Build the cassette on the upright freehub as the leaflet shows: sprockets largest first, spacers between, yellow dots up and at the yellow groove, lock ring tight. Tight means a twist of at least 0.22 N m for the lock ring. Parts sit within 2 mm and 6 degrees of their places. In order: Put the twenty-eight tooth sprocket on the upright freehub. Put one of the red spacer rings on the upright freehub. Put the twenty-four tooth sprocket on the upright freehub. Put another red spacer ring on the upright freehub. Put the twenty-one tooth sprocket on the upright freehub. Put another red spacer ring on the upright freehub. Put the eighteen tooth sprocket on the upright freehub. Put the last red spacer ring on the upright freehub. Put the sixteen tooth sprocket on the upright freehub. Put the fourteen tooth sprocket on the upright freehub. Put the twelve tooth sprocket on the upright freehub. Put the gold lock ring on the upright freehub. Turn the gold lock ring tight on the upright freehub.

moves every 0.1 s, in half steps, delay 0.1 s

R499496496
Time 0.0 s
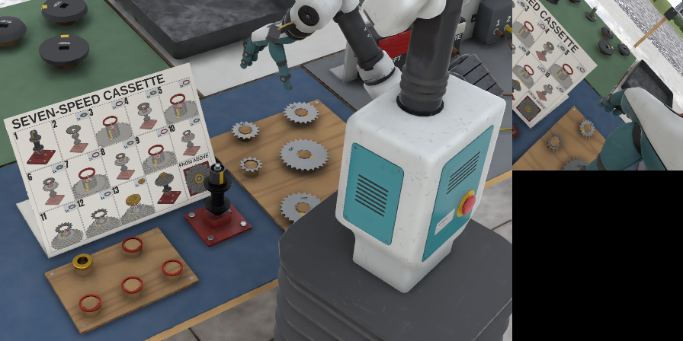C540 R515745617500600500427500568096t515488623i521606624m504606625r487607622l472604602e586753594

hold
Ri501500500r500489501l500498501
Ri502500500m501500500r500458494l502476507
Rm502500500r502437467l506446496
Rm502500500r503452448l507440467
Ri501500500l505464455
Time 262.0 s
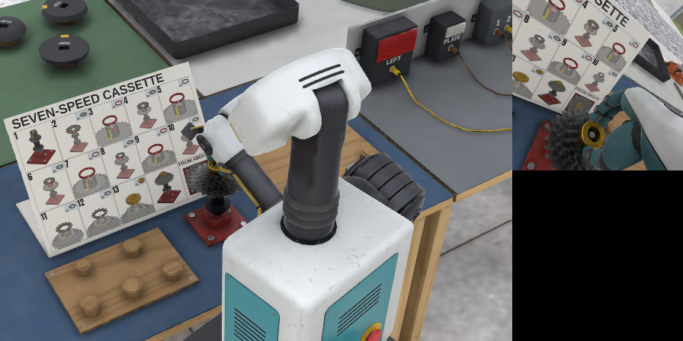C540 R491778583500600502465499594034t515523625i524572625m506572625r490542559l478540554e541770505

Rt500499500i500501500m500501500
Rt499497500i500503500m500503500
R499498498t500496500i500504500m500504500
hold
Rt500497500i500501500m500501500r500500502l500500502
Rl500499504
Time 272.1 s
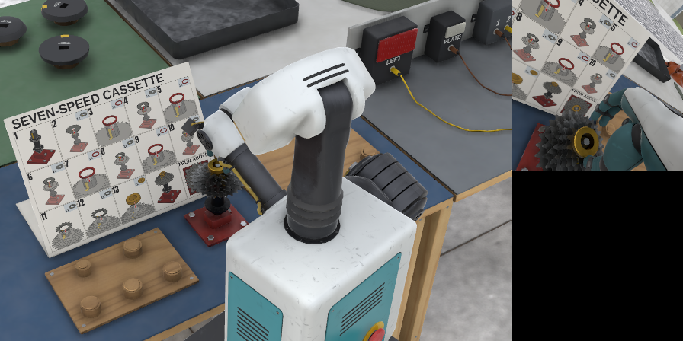C540 R489779586500600501465499594050t508511624i524576625m506576625r490540566l479539559e538769506

R546500479
R572498513t500501500
R554498539m499494499
R509496541i499497500m499494499
R455496517i499498500m500499499
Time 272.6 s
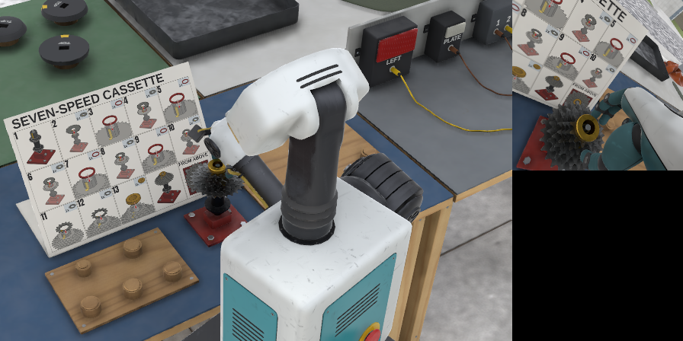C540 R495779585500600502465498593045t515518624i524577625m506577626r490540566l479539559e547770506

R424496482
R446496455i500501500m500501500
R489496451t507507500i500501500
R546500479t503504500
R572498513t501501500
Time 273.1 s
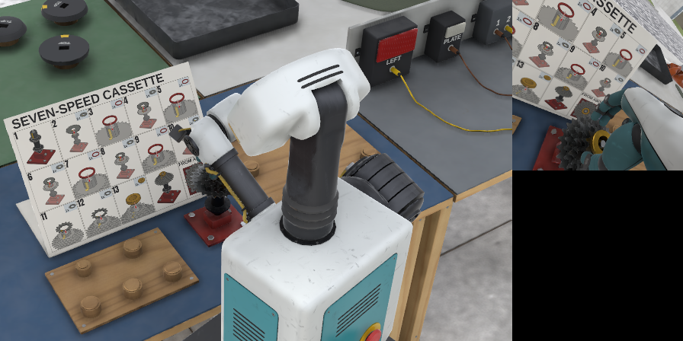C540 R486779581500600502465499594045t515517624i524576625m506576625r490540566l479539559e536770502

R554498539
R510498543i500497500m500496500
R455496517i500498500m500499500
R424496482
R444496455t502501500
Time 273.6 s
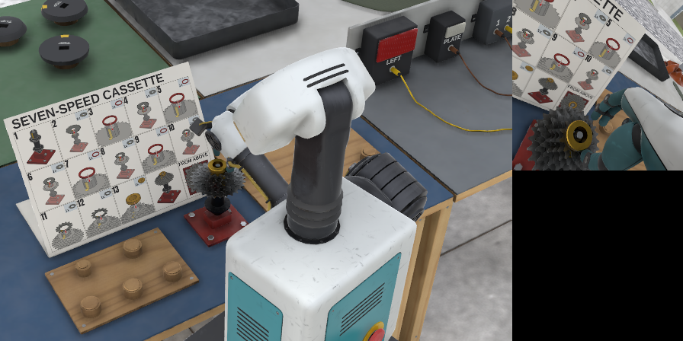C540 R493779588500600501465499594045t513516624i524576626m506576625r490540566l479539559e543769508

R489496451t507507500
R544500479
R572498513t501501500
R556498538t499500500
R512496542m500494499
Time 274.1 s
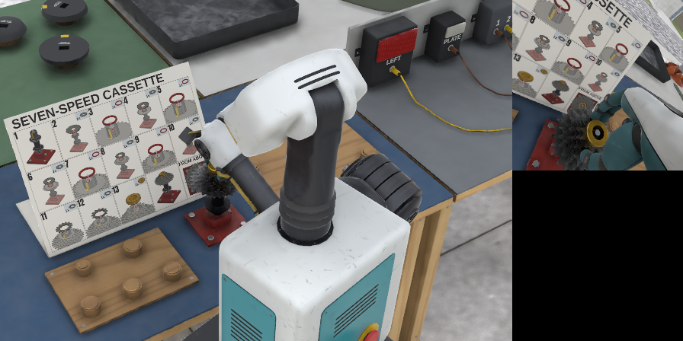C540 R492779582500600502464498593047t516518624i525579626m506581626r490540566l479539559e544771504

R455496517m500499500
R424494482
R444496455
R487496452t508507501
R544500479t503504500
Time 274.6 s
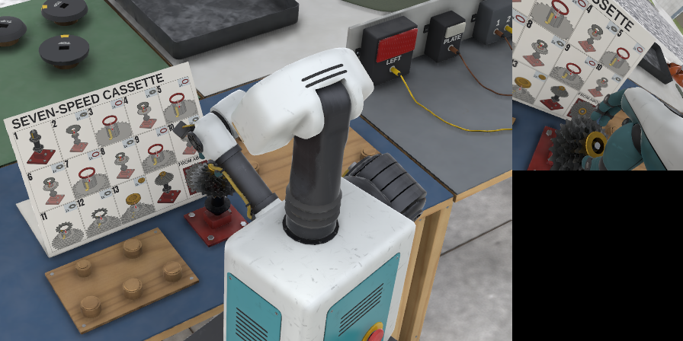C540 R486778584500600501465499593046t513515624i524576625m506576625r490540566l479539559e535769504

R574498513t501501500
R554498539t499500500
R509498541m500494499
R455494517m500499500
R423494486
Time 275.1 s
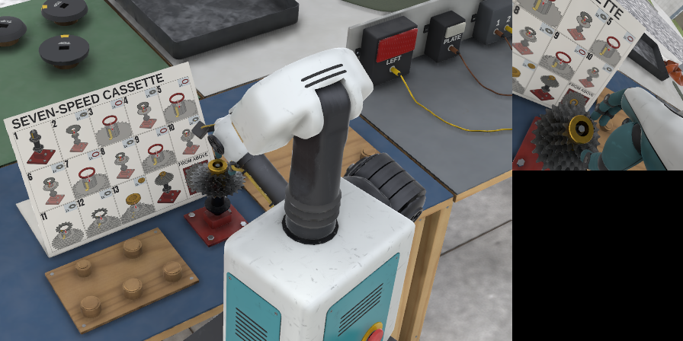C540 R495779587500600502465499594043t515518624i524576625m506576625r490540566l479539559e546769508

R438496478t503501500
R468496488t508508500
Rt504506500
Rt502503500
hold
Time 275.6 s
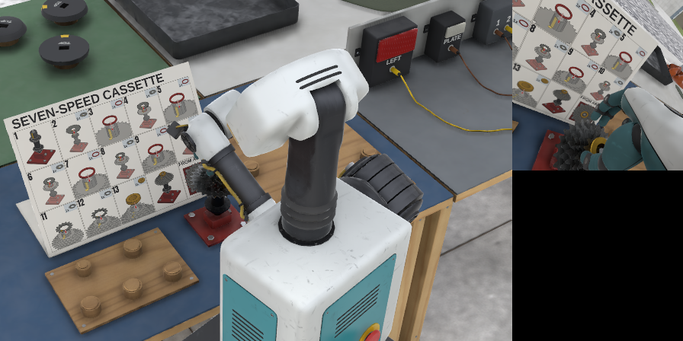C540 R484778585500600502465499594044t515517624i524576625m506576625r490540566l479539559e534769505

R504500486t499502500
R511500464
R532500466t498501500
R562498493t499499500
R565498525
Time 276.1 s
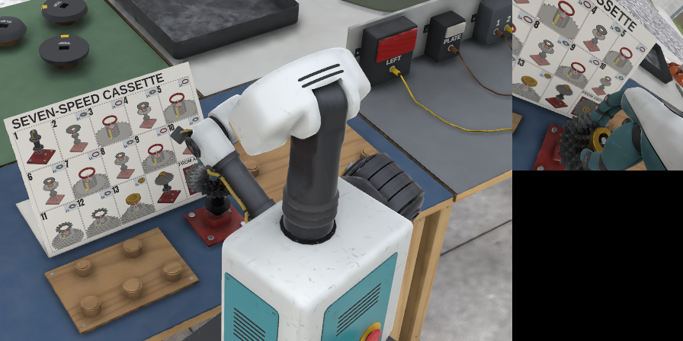C540 R487779581500600502465498594044t516519624i524576625m507579626r490540566l479539559e537771502

R533498543m499494499
R482496532t500499500
R434494500
R431496467
R463496448
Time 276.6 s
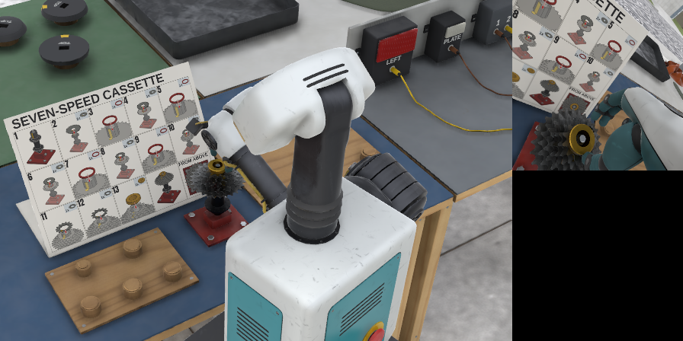C540 R491779587500600501465499594048t509513624i524576625m506576626r490540566l479539559e540769507

R517498464t505507500
R565500496t501502500
R570498526
R535498544
R482496532
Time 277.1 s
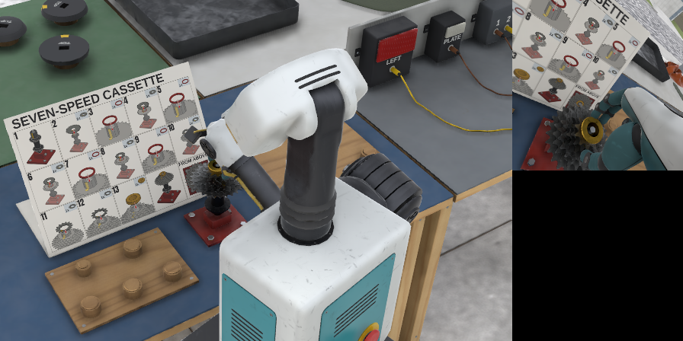C540 R494779583500600502464498593046t515518624i525579626m506578626r490540566l479539559e546770505

R434494500
R430496465
R463498448
R519498464t505507500
R565498496t501502500
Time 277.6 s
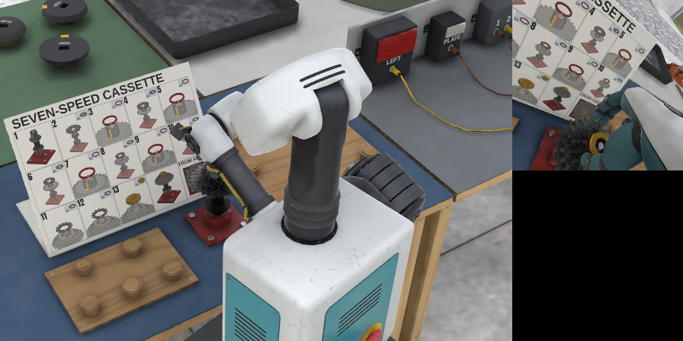C540 R485779582500600502465499593045t514516625i524576625m506576626r490540566l479539559e535770503

R563498518m500497499
R516498514m500493498
R478498504
R472496495i499497500
Rm500501501
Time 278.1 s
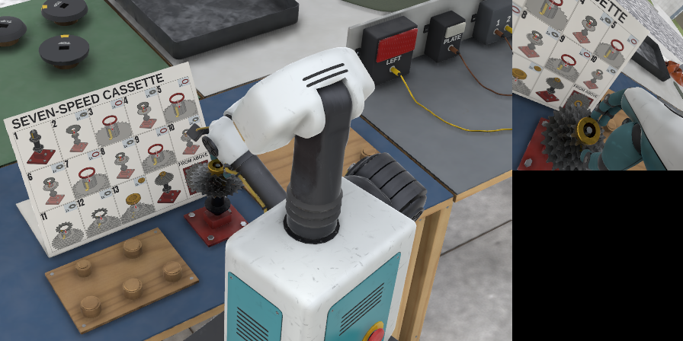C540 R492779584500600502465499594043t515518625i524577625m506576625r490540566l479539559e542770505

Ri500500499
Ri500501500
hold
hold
R499496498500478500500t500497500i500503500m500502500
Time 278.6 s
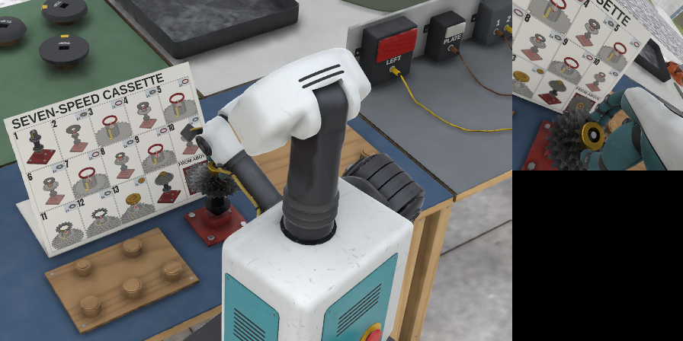C540 R491779583500600502465499594044t515518625i523576625m507577626r490540566l479539559e541770505

R499496498500454500500
R502496499500426500500
R501496498501406502500
R501494498501396502500
R501494498501394502500
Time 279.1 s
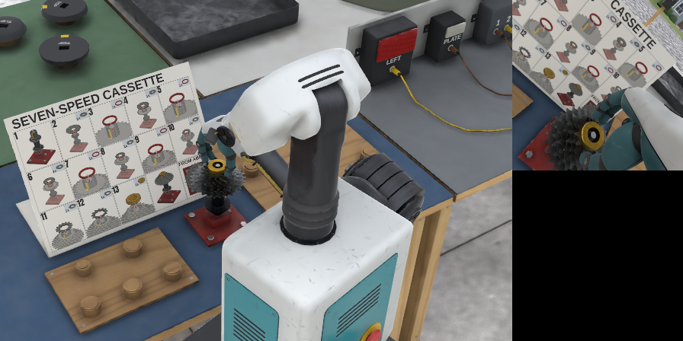C540 R491779584500600502427499569049t515515625i523579625m507579626r490540566l479539559e555766513

R499494498499394502500
R498492499499394502500
R498492499499394502500
R498492499501396502500
R498494499501412502500
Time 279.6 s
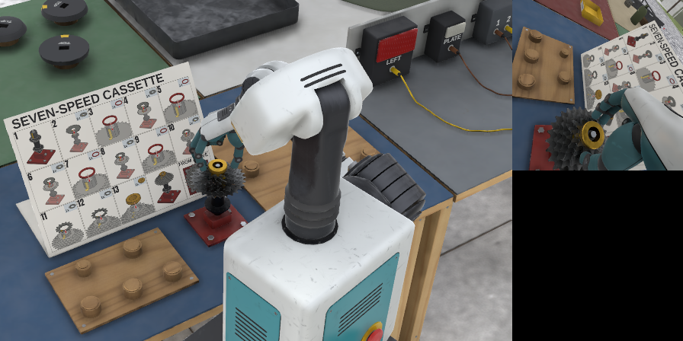C540 R491778584499600500401499485049t515515625i523579625m507579626r490540566l479539559e558754527

R497494497498432501500
R499494496498460501500
hold
hold
hold
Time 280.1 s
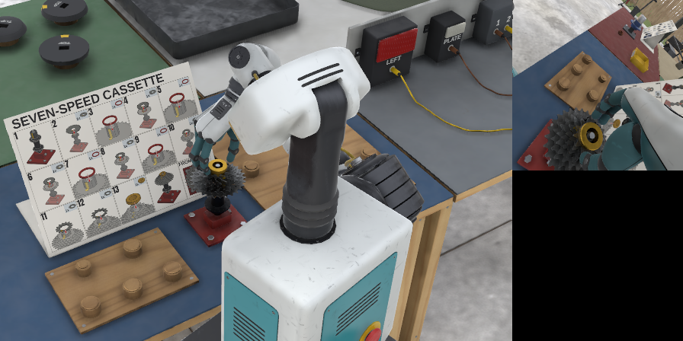C540 R491778584497600499420497440049t515515625i523579625m507579626r490540566l479539559e544747533

hold
Rt500513500i500488500m500487500
hold
Rt500511500i500489500m500492500
Rt500507498i500499499m500497498
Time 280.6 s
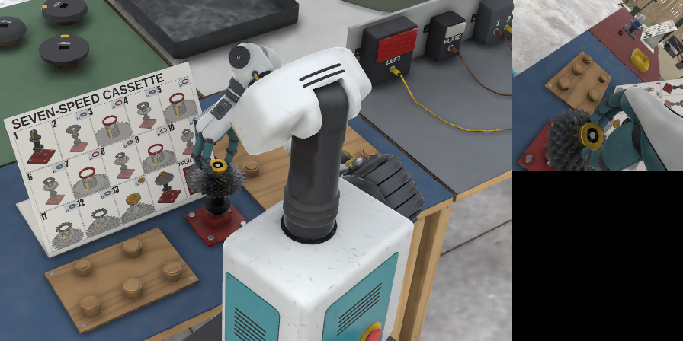C540 R491778584498600499420497440034t515522625i524571626m507571627r490540566l479539559e544747533

Rt501518495i499495498m499492496r500500497l500500498
Rt502526491i499491496m499488494l501500497
R501496498502510499500t502526492i499489497m499487495r500500497
R499498496502528499500t502525491i498488497r500500497l501501497
R501502496499548498500t502520493i499490498m500487496
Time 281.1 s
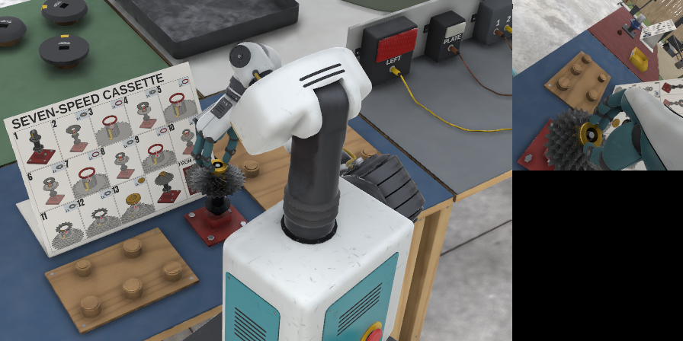C540 R491777584498600499419498442023t516531623i524567624m506569625r491540563l479539557e545748533

R501502498500568500500t502521493r500500497l500500498
R501502498500582500500t503522492m500487495r500500497l500500498
R501504498500586500500t503520493m500488496l500500498
R501504496500586500500t503517494i498493498m500489496r499501498l500501498
R499504496500586500500t503515495i498494499
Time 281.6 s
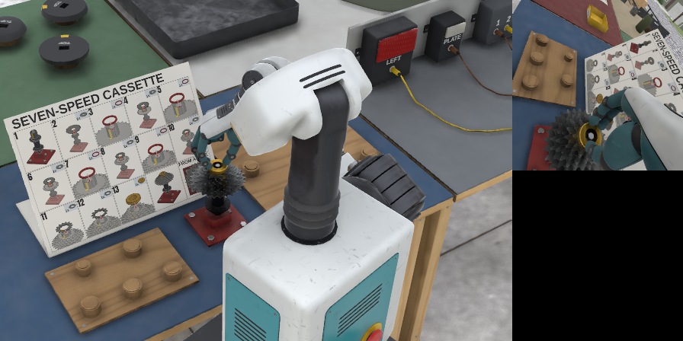C540 R491777584498600500400498495022t514530623i524566624m506569625r491540558l479540553e559754527

R499504496499588498500t502514496i498495499m499490497l500501499
R499504496499588498500t502513496m500491497r500501499l500501499
R499504498499580498500t502512496i499496499
R499504498502564499500t503511497m500492497r500501499l500501499
R501504498501544498500r500502499
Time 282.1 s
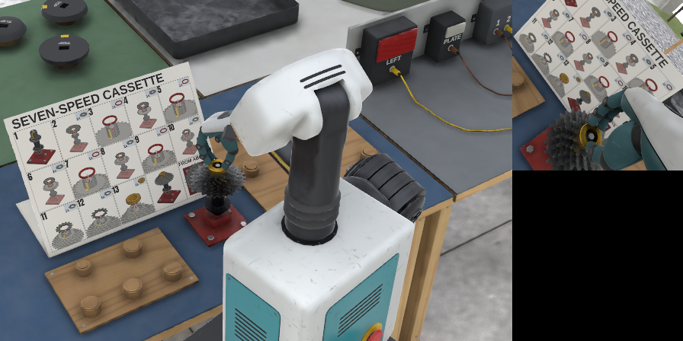C540 R491777584498600501421498562022t513530623i524566624m506569625r490541557l478541551e558764515

R501502498499522498500
R501504498499508498500
hold
R501504498
R501504498499504498500
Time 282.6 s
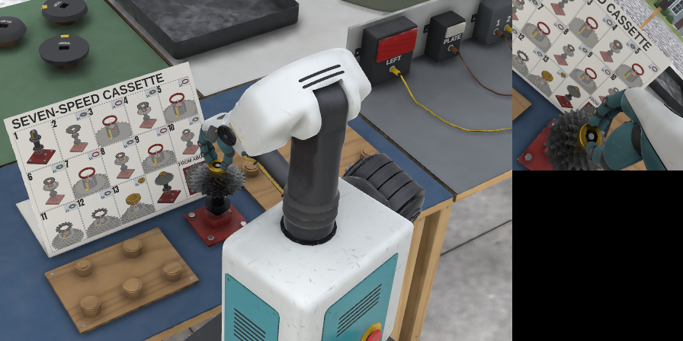C540 R491777584499600502435497576023t513530623i524566624m506569625r490543556l478542551e553767511

R501504498499518498500
R499504498499536498500
R499504498500556500500
R499504498500572500500
R499504498499578498500
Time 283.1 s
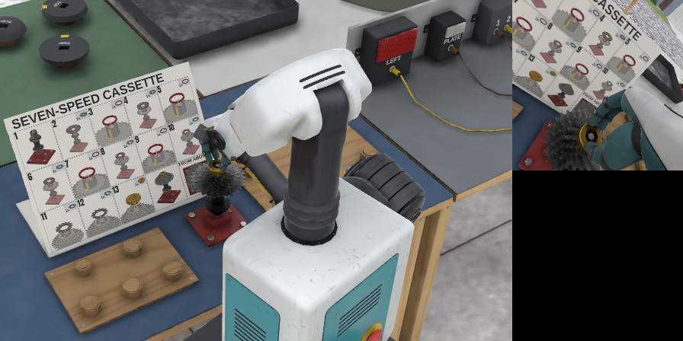C540 R491777584499600502452498588023t513530623i524566624m506569625r490543556l478542551e545769507

R499504498498582499500
R497504497499582498500
R497504497499582498500
R498504499499580498500
R498504499499578498500
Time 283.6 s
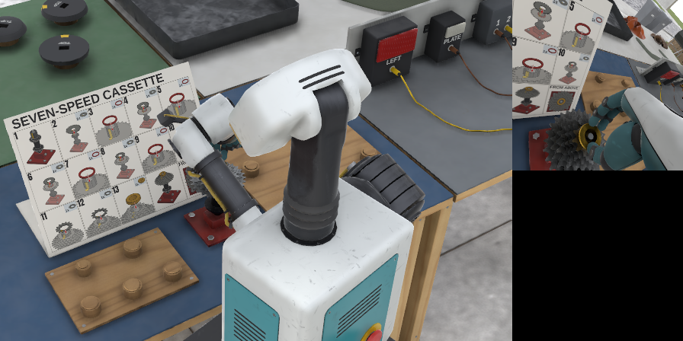C540 R491777584500600502518498598021t511530623i524565624m506568625r490543556l478542551e526768501

R499504498499568498500
R498504499500554500500
R499502498500532500500t507510498i499498500
Rm500494498
hold
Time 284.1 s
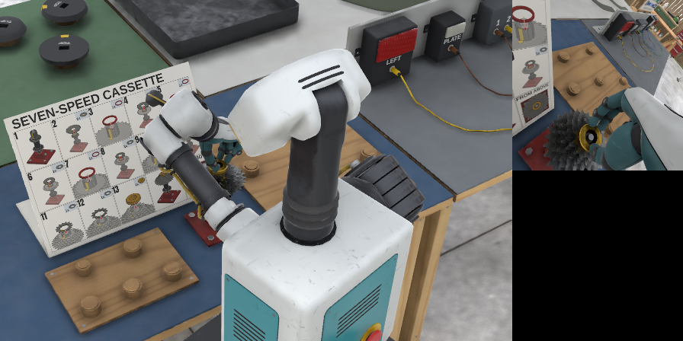C540 R491777584502600502563498578021t507530623i524564624m506567625r490543556l478542551e516763504

Rt509509498i499499500
Rm499495498
Rt509506499i499501500m499496499r500500501l500500501
Rt508498501i500506501m500502500r500498503l501498502
Rt507488501i500512501m500509500r500499505l501497507
Rt506485502i500513501m500511501r500499505l501498507
Rt507484502
R497502497t505488501r500500502l500500502
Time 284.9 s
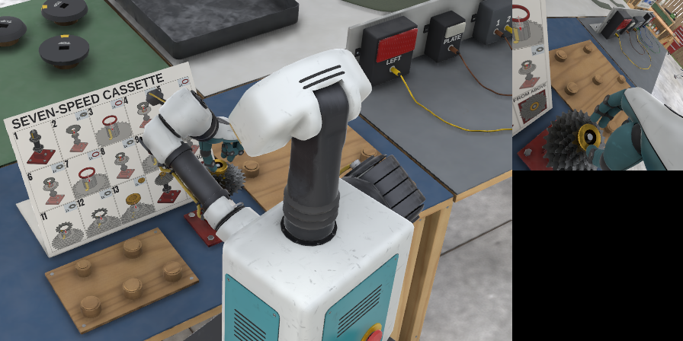C540 R491777584502600501564498577038t512523624i523575625m506575625r490542561l479539557e516763504

Rt502496500r500500502l500500501
Rt499501500l500500501
R501496496500488500500r500500502
R499496498500466500500t499502500
R499498498500440500500r500499501
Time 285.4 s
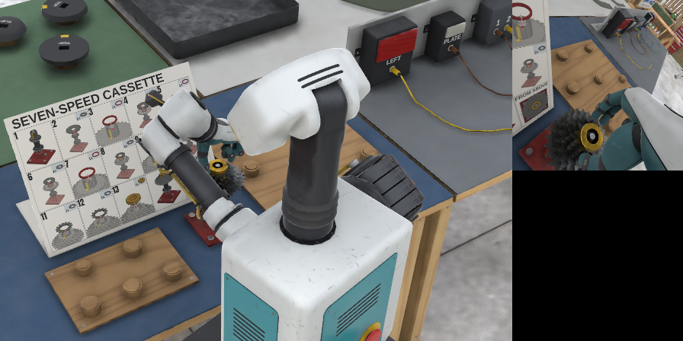C540 R491778584502600501562498578050t515514625i523578625m506578626r490541564l478539559e516763503

R501498498500416500500r500499501
R503496497500402500500
R503496497500396500500
R501496496500394500500
R499496496499396502500
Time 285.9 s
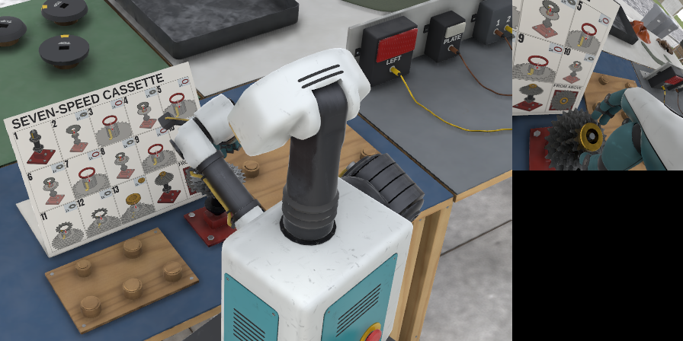C540 R491778584501600501497499600049t515514625i523578625m506578626r490540566l479539559e531770502

R499496496499406502500
R501496498499422502500
R501496496499448502500
R499496496499474502500
R497496497
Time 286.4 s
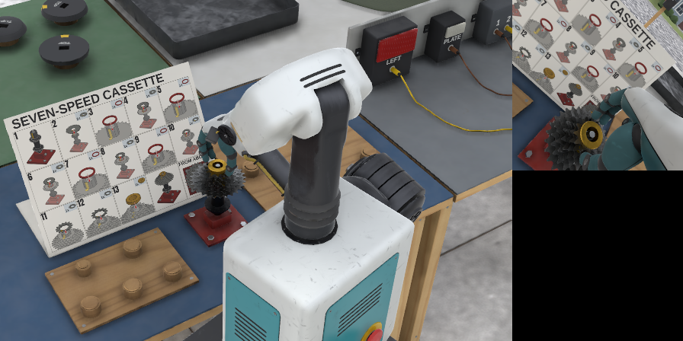C540 R491778584500600501431499572049t515514625i523578625m506578626r490540566l479539559e554767512

hold
hold
Rt500506500i500494500m500494500
Rt500512500i500488500m500488500
Rt500512500i500488500m500488500
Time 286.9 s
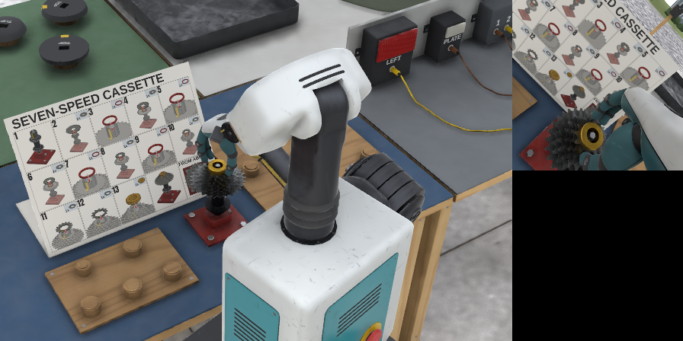C540 R491778584499600501429499570046t515516625i523577625m506577626r490540566l479539559e555766513

Rt500504500i501500500m500498500
Rt500505498i500497499m500497498
Rt501517495i499491497m500491496r500500498l500500498
Rt502526492i498485497m500486495r500500497l501500497
Rt503528491i498485496m500485494
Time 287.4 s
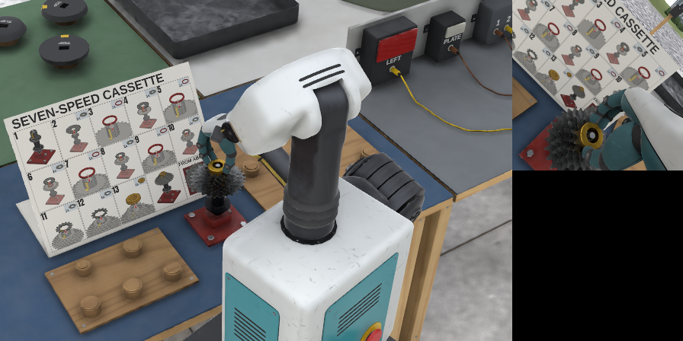C540 R491778584499600501429499570032t515524624i524571625m506570625r490540565l478539559e555766513

R499500498500502500500t503525492m500486495r500500497l501501497
R499504496499516498500i499490497r500500497
R499504496499532498500r500500497l500500498
R499504496499552498500t503519494r500500497l500500498
R501504498500566500500t504517495i498492498m499488496l500500498
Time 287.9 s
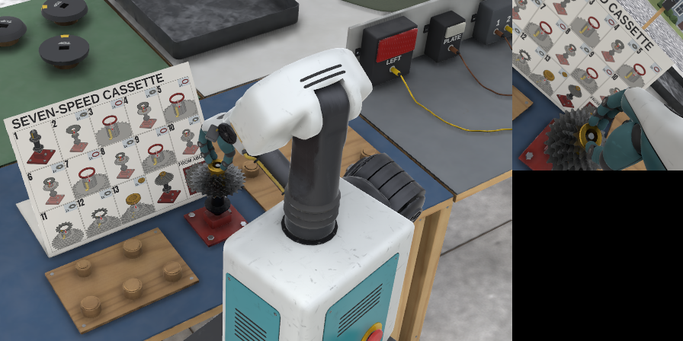C540 R491777584499600501436499577022t513530623i524565624m507569625r490540560l479540555e551767511

R501504498499564498500t505514496i498494499m499489497r500501498l500501498
R501504498499550498500t506512497i498496499m499490497l500501498
R501504498499530498500t506510497i498497499m499492497r499501499
Rt507508498i499498499m499493498r499501499l500501499
Rt507507499i499499500
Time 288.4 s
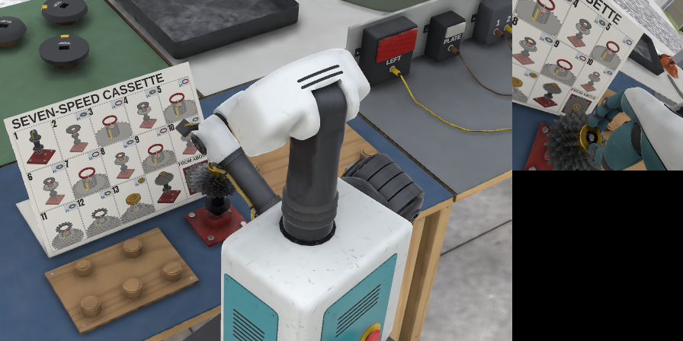C540 R490777584499600502474498596021t508530623i524564624m507568625r490541557l479541552e538770504

Rr500501499
Rt507509498i499498500r500501499
R501506496498510499500r500501499
R501506496498526499500
R501508496498544499500
